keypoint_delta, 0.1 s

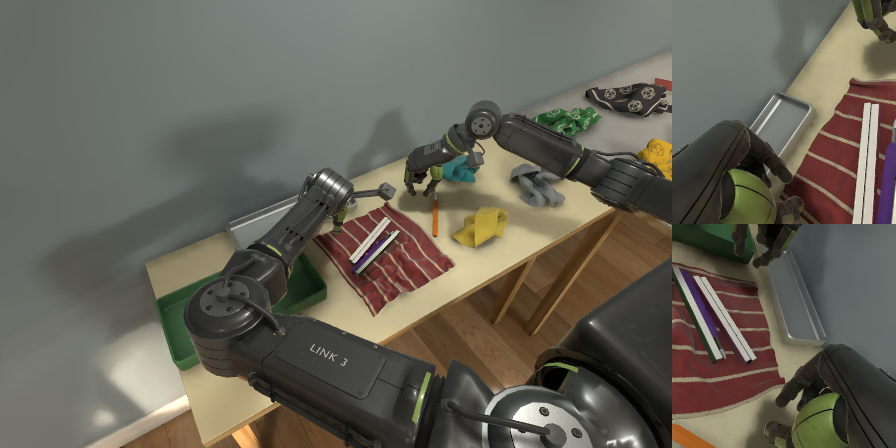R 188 662 711, 1 100 -1, -99 1 14, 6, tips 15 32 125, 16 61 126, 6 44 74, -10 40 66, -21 39 59. L -13 652 597, 0 100 -1, 8 -1 -100, 6, tips 15 -32 124, 16 -62 126, 7 -43 74, -10 -40 66, -22 -39 59. Base. Camera 1515, -2 74 68, 100 2 0

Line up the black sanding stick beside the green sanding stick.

R500500501504500499495499500t500500500i500501500m500500500r500500501l500500500 L500500500501500496500501504t500500500i500500500m500500499r500500500l500500500 B500500500
